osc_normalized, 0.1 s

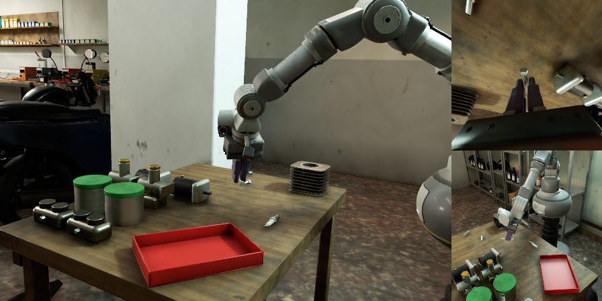R 600 236 86, 22 -27 -94, 72 70 -4, 11. Camera 155 1111 356, 48 -86 -20, -87 -49 4

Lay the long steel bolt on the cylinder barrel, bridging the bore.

[-0.056, -0.116, 0.041, 0.024, -0.021, 0.092, 1.00]
